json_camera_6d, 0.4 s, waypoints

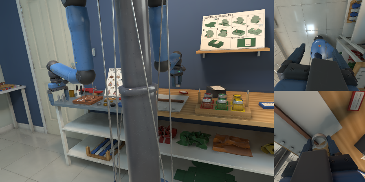R 313 -52 1479, 7 96 27, 83 -20 52, 52. L -496 63 1219, 7 96 26, 63 -25 74, 94. Base. Camera 1284, -7 -96 -26
{"right": {"position": [0.313, -0.052, 1.479], "rotation": [-0.556, -0.189, 0.810, 0.829, -0.205, 0.521], "gripper": 0.052}, "left": {"position": [-0.496, 0.063, 1.219], "rotation": [-0.776, -0.107, 0.621, 0.626, -0.247, 0.740], "gripper": 0.094}, "base": [0.000, 0.000, 0.000]}

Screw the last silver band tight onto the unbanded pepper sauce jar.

{"right": {"position": [0.438, -0.055, 1.371], "rotation": [-0.780, -0.111, 0.616, 0.622, -0.250, 0.742], "gripper": 0.044}, "left": {"position": [-0.496, 0.063, 1.219], "rotation": [-0.776, -0.107, 0.621, 0.626, -0.246, 0.740], "gripper": 0.094}, "base": [0.000, 0.000, 0.000]}
